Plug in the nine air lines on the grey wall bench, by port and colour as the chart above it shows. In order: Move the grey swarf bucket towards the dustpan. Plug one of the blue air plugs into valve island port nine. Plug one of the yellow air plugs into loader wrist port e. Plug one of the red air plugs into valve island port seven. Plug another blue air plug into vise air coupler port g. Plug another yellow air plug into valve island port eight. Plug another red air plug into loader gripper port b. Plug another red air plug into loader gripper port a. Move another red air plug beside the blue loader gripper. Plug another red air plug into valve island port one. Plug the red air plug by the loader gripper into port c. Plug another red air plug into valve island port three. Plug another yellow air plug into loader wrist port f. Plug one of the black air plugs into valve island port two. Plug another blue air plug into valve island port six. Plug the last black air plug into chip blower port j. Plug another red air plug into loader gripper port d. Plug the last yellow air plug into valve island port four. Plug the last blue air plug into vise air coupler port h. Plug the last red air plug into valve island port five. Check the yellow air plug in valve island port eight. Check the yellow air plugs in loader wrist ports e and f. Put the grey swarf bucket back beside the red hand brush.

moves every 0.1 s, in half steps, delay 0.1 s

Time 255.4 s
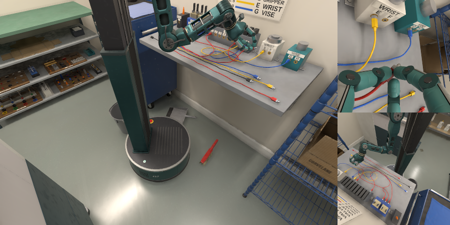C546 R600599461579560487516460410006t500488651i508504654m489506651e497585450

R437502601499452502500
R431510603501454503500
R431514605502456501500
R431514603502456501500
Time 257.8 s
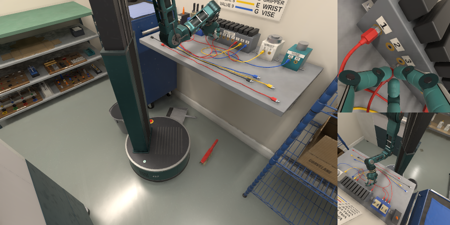C546 R573614527558570543579464451006t500488651i508504654m489506651e501585457

R514500513
R516498513
R517498516
R517498516
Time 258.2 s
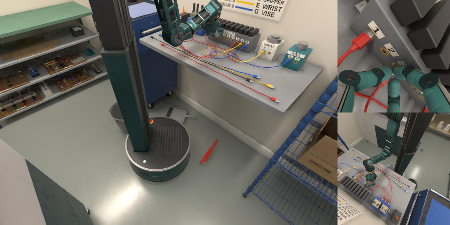C546 R576614529558571541579465450006t500488650i507504654m489506651e504584460

R512500512
Ri507504502
Ri512507504
Ri514508505
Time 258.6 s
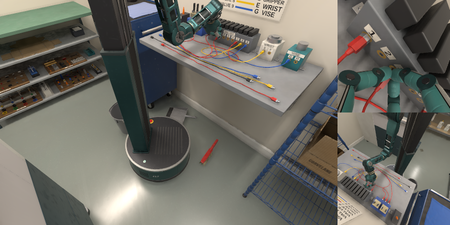C546 R577614529558571541579465450002t500488650i503502651m489506651e505583461

Ri517510506
Ri519511507
hold
R511498509501500498500
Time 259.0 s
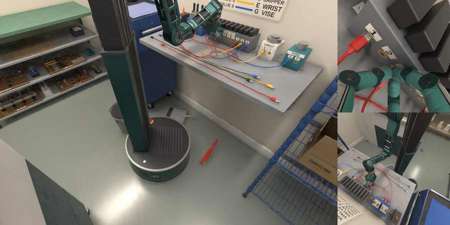C546 R576614529558571541579465450004t500488650i505503652m489506651e505584461

R511498509504500495500
R511498509505500493500
R509498508505500493500
R510496507503500493500
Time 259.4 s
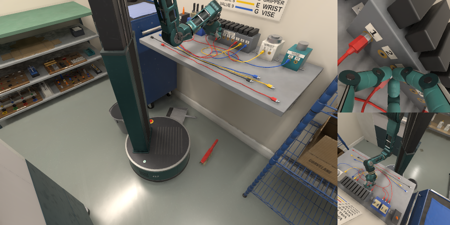C546 R576614529560568542578464449004t500488650i505503652m489506651e504584459

R510496507503500493500
R510496507505500493500
R508496508505500493500
R508496508505500493500
